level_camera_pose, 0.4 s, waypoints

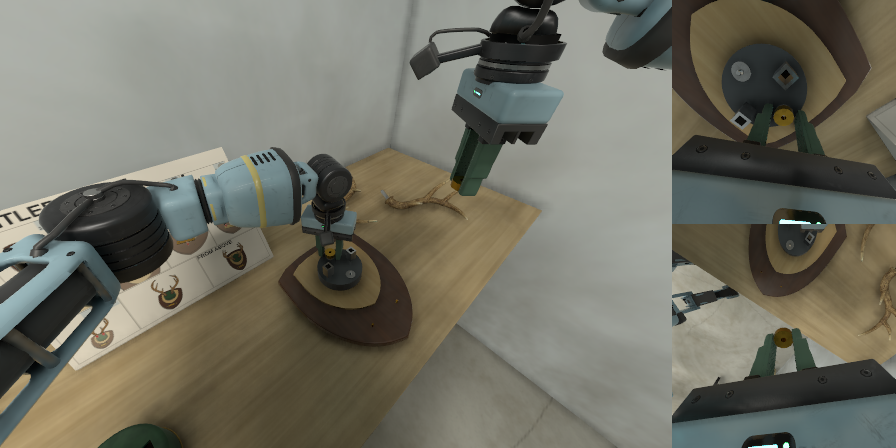R 175 174 283, 0 100 0, 1 0 100, 23. L -14 442 389, 0 100 0, -97 0 25, 32. Base. Head 0 42. Camera 1367, 0 67 74, 100 0 0
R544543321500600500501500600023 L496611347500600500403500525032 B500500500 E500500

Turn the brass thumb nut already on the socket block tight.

R544543321500600500501500600014 L496610347501600501424501435032
